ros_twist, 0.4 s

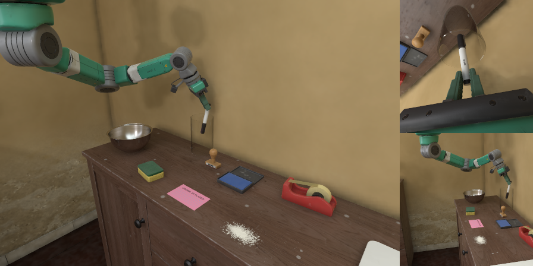R 187 542 210, 23 41 -89, -87 50 1, 16. Base. Camera 865 -225 497, -63 68 -37, 73 68 0

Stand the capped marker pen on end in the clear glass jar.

twist: {linear: {x: 0.000, y: 0.001, z: -0.127}, angular: {x: 0.00, y: 0.00, z: 0.00}}
gripper: {position: 0.000}
cmd_vel: {linear: {x: 0.000, y: 0.000}, angular: {z: 0.000}}
